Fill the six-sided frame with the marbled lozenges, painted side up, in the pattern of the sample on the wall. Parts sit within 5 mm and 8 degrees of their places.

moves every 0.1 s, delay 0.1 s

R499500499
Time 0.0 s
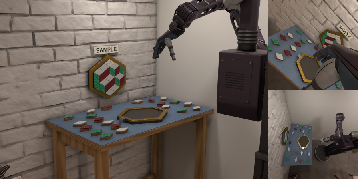C512 R530537588500600500427500568081t513490603i518589604m503590605r489590602l476588586e605479606

hold
Ri501500500r500491501l500498501
Rm501500500r500464495l502480506
Ri502500500m502500500r502446473l505455497
Rr502457456l506449473
Rl503468461
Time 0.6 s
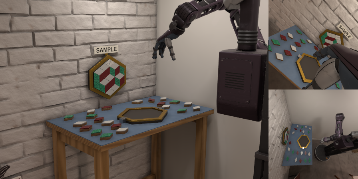C512 R530537588500600500427500568081t513490603i519589604m504590605r489553596l478566591e605479606

Rl502489471
Rl501499488
Rr500500496l501500495
Rr500501497l500501497 B504501503
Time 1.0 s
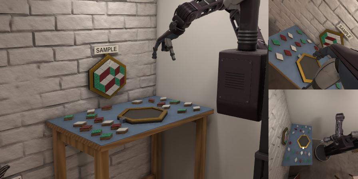C512 R530537588500600500427500568081t513489603i520589604m505590605r491533559l482532554e605479606

Rr500501497l500501497 B514505511
Rr500500499 B527510521
B539515531
B549518539
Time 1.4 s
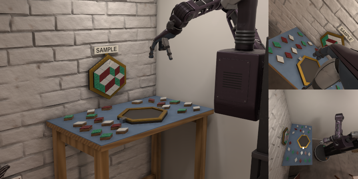C512 R524536587499600500425499566081t513489603i520589604m505590605r491534556l482533550e596479609

B555521544
R500500499 B558522546
B556522545
B551520541
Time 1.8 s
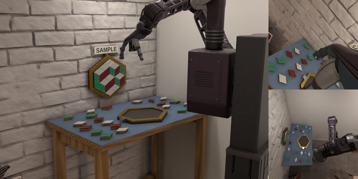C512 R492537586500600500417500556081t513489603i520589604m505590605r491534556l482533550e563479616

B544517535
B534512527
B520507516
B508503507
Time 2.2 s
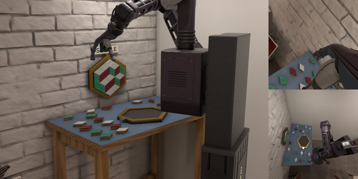C512 R466537581500600500412500547081t513489603i520589604m505590605r491534556l482533550e534479618

hold
hold
hold
hold
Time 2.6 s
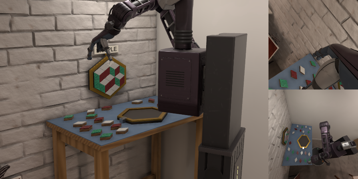C512 R465536580500600500411500546081t513489603i520589604m505590605r491534556l482533550e532479618

hold
hold
hold
R500499499
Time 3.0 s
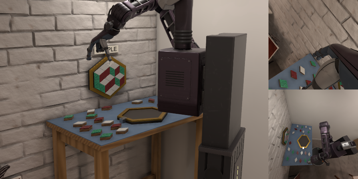C512 R464537580500600500411500546081t513489603i520589604m505590605r491534556l482533550e531479618

R500495499e500495500
R500487499e500487500
R500479498e500480500
R500473498e501477500
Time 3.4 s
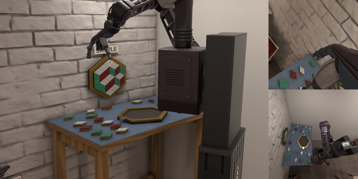C512 R464534580500600500411500546081t513489603i520589604m505590605r491534556l482533550e531477618

R500473498e501477500
R500476499e501478500
R500479499e500479500
R499480499e500479500
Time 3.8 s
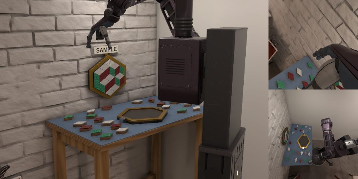C512 R464523580500600500411500546081t513489603i520589604m505590605r491534556l482533550e532468618

R499481498e499479500
R500486498e498480500
hold
hold
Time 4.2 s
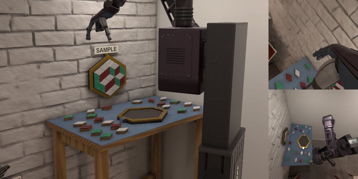C512 R464516580500600500411500546081t513489603i520589604m505590605r491534556l482533550e531459618

hold
hold
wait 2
R499500498
R499501496499498499500
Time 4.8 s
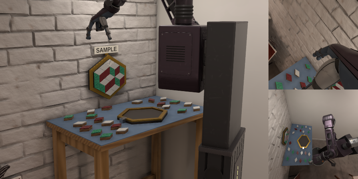C512 R464516580500600500411500546081t513489603i520589604m505590605r491534556l482533550e531458618

R498502494498496499500
R498503492497495498500e493508508
R497504490496494498500e489511510
R496505489495492498500e488513511
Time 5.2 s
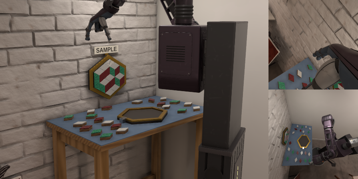C512 R464517578502600497409503542081t513489603i520589604m505590605r491534556l482533550e529460620

R496505487494490497500e487516513
R496505486493489497500e485519514
R496505485492488498500e484523516
R496504485491488498500e484526517
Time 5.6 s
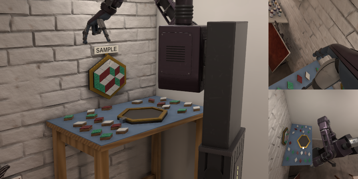C512 R462519573506599490405509529081t513489603i520589604m505590605r491534556l482533550e524466625

R495503486489487498500e484529518
R494502488488486499500e484533519
R494502490487487500500e486537520
R493501493486488501500e487541519
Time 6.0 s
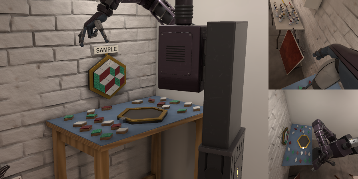C512 R461520568512597477401514509081t513489603i520589604m505590605r491534556l482533550e517478632

R492500497485488502500e489545519
R491500502484489503500e492549519
R490501507484491504500e495551517
R489502513484493505500e500552516
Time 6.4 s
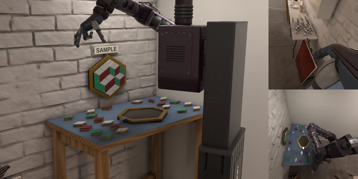C512 R457520566515590459401511489081t513489603i520589604m505590605r491534556l482533550e513496640

R488504520484495506500e504554514
R488508527484497507500e509557513
R488512533485500507500e513558510
R489517539486502507500e519557508
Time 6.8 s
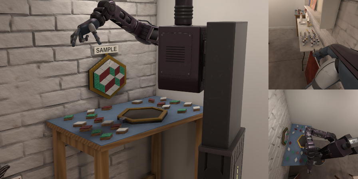C512 R452521574512580441402499480081t513489603i520589604m505590605r491534556l482533550e514519646

R491524545488505507500e523555505
R494529550490507507500e529552503
R499535554491509506500e534549501
R504541558494511505500e539546499
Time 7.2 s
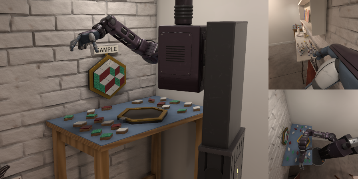C512 R448530593500568427402486487081t513489603i520589604m505590605r491534556l482533550e523541648

R510547560496513504500e542542497
R517550560499514503500e545536495
R524552560502514502500e547530494
R531554560504514500500e548524492
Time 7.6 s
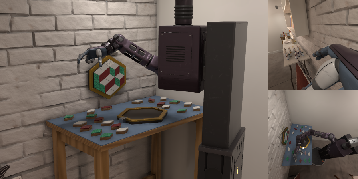C512 R451549618482562424402479506081t513489603i520589604m505590605r491534556l482533550e540559647

R538553558506514498500e548519491
R545552556509513497500e549513491
R549549551511512496500e548507491
R553544548511511494500e546502491
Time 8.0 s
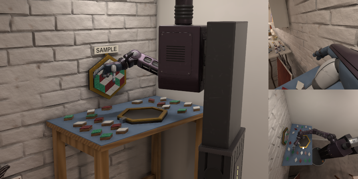C512 R466571644468568434405479523081t513489603i520589604m505590605r491534556l482533550e560567644

R556539545512510493500e543498492
R557534541513508492500e540494492
R558528538514507491500
R557523535514505490500
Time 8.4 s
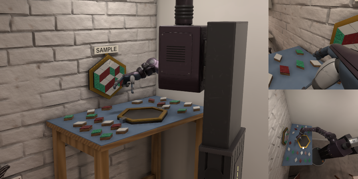C512 R489588664466581452408481534081t513489603i520589604m505590605r491534556l482533550e579567640

R555518531514504490500
R552513528513502490500e527485496
R549509525512502490500e525482497
R545505523512501490500e521482498
